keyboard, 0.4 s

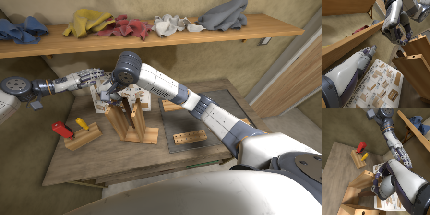R -209 384 318, -5 100 1, -94 -5 32, 0, tips 18 35 106, 19 54 108, 6 45 65, -10 42 58, -21 41 52. L -328 388 401, 41 85 33, -68 53 -51, 29, tips 56 -104 74, 27 -144 97, 4 -153 102, -18 -145 97, -40 -123 85. Base. Head -14 52. Camera 737, 0 79 62, 100 0 0

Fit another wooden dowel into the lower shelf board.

R> a31 f13 s6 i1 q1
